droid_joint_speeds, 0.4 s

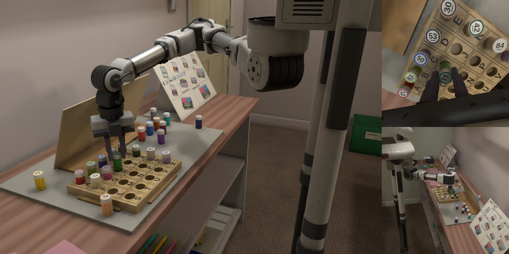R joints 52 96 -101 120 -90 78 -60, 654 51 88, 0 -1 -100, -79 -62 1, 25. Torso joints 674. Base. Camera 188 767 525, 29 -87 -39, -95 -31 -1

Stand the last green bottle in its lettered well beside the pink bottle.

[-0.01, -0.03, -0.05, -0.01, -0.05, -0.03, 0.01, 0.84, 0.000, 0.000, 0.000, 0.000]
